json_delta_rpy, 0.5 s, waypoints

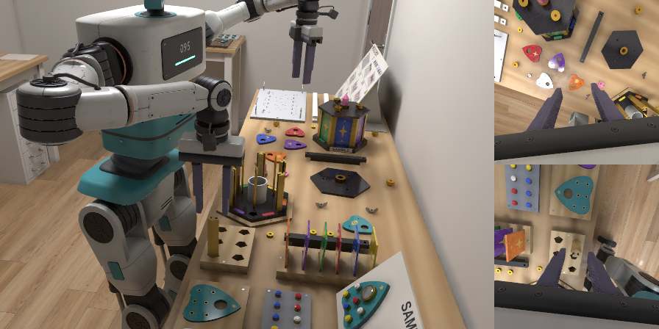R 338 -237 156, 0 0 -100, -97 -24 0, 46. L 350 390 287, -1 0 -100, 69 -72 0, 61. Base. Camera 691 -968 683, -31 83 -46, 93 37 4

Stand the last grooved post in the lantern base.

{"right": {"position": {"x": 1.5, "y": 1.0, "z": -30.1}, "rotation": {"roll": 0.1, "pitch": 0.1, "yaw": -0.1}, "grip": 0.30}, "left": {"position": {"x": 0.1, "y": 0.0, "z": -0.4}}}
